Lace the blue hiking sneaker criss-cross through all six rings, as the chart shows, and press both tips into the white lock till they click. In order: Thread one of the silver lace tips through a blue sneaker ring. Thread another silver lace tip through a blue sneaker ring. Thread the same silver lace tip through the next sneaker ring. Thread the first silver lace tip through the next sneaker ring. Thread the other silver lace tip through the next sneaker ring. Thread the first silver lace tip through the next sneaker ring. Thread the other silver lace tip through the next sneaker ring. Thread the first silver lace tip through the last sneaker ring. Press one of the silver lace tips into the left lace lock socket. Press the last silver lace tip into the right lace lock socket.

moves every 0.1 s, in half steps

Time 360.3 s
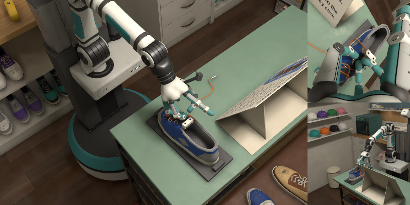C555 R513747411540582459421508439013t500486633i610465632m509512632r492511633l388463630e418676508

R499478516
R501484512m500499500
hold
hold
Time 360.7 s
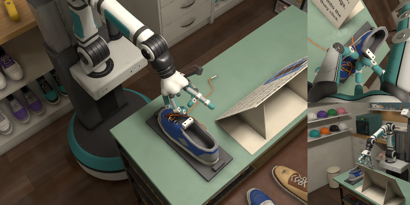C555 R514743413540582459421508439013t500486633i613464629m509512632r492511633l389464631e417676509

hold
R498498500
hold
hold
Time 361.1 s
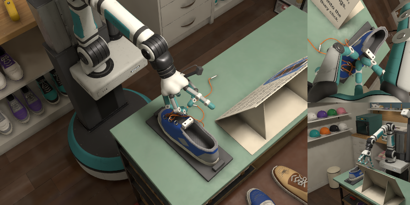C555 R514743413540582460421508439012t500486633i613464629m509511632r492511633l389464631e417676509

hold
hold
hold
hold
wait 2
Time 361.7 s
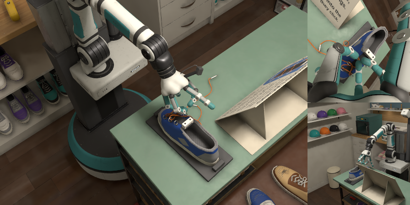C555 R514743413540582460421508439012t500486633i613464629m509511632r492511633l389464631e417676509

R505498514500494506500m500501500
R516496529501486516500t500497500m501503500r498502500
R531494554503474528500
R540496574508464538500
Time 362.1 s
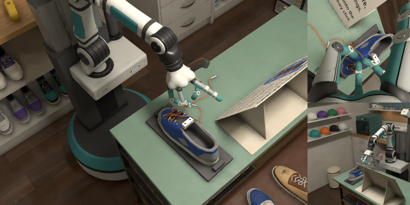C555 R519743423532589466431497428017t500483633i613464629m509514632r490513633l389464631e419676508

R532512572510462538500
R515534559512466533500
R494558546513470527500
R480576535515472521500
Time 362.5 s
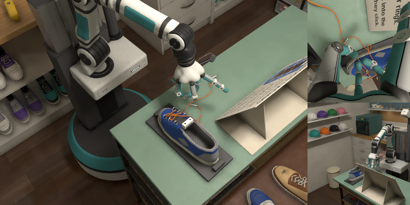C555 R521750434517596479451490414018t500483633i613464629m510514632r490513633l389464631e426677504

R471586530515474519500
R471584526515474519500
R477564521513480513500
R485540513508488508500
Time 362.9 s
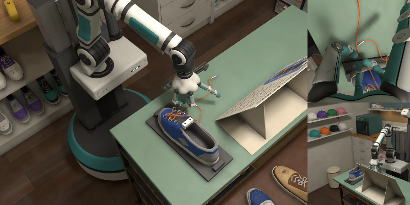C555 R515769441506599492470494405018t500483633i613464629m510514632r490513633l389464631e430678501

R490518507
hold
R498496500500500500500
hold
hold
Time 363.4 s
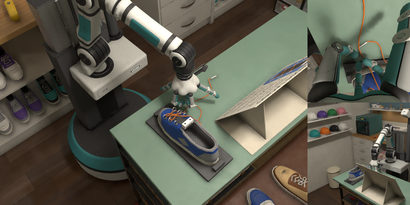C555 R515771441505600493471495404018t500483633i613464629m510514632r490513633l389464631e431678500

R508504500502500502500
R520512497504502504500t500501500m500499500r501500500
R532522494506502506500
R538526494508502508500
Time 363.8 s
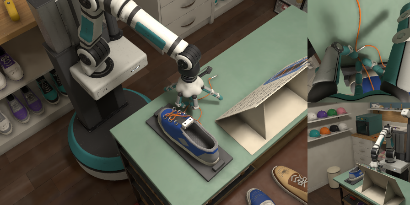C555 R519773441502600496471497404017t500484633i613464629m510514632r490513633l389464631e437680497

R526526497506502506500
R512524497
R502516500
R498508500
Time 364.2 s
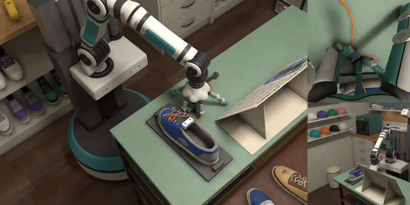C555 R523779440499600499470499405017t500484633i613464629m510513632r491513633l389464631e443682493

R498502500502500500500
hold
hold
hold
Rt500504500m498497500r502497500
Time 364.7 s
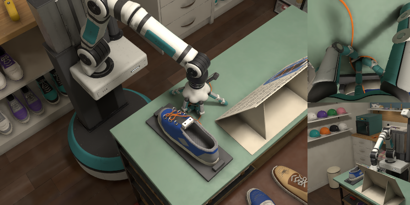C555 R523780440499600500470500405017t500484633i613464629m510513632r491513633l389464631e443683493

Rt500505500m497496500r503496500
Rt500505500r503496500
Rt500505500m497496500r503496500
Rt500505500m497496500r503495500
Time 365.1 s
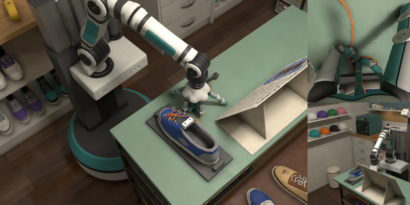C555 R523780440499600500470500405007t500490633i613464629m507509633r493509633l389464631e443683493

Rt500505500m497496500
Rt500500499m496495500r500500499
Rt500502498m498499498r502498498
Rt500504497i498500502m497497497r503496497l499500499
